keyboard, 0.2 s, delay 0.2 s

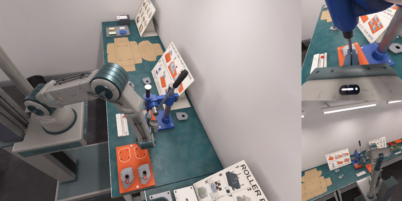R 2 784 521, 2 45 89, 100 0 -2, 2. Camera 888, 2 77 64, 100 -2 0

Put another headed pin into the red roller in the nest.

> x2
